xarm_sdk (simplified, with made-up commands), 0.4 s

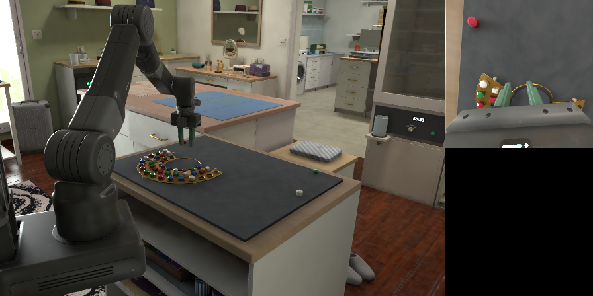R 463 474 68, 3 2 -100, 70 -71 0, 33. Base. Camera 40 -846 533, 38 86 -33, 92 -39 2
arm.set_servo_cartesian([463.0, 474.3, 67.8, 179.8, -1.9, 44.6])
arm.set_gripper_position(258)
base.move(0.0, 0.0, 0.0)

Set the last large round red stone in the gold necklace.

arm.set_servo_cartesian([486.9, 567.4, 59.5, 179.8, -3.0, 46.7])
base.move(0.1, -0.1, 0.0)
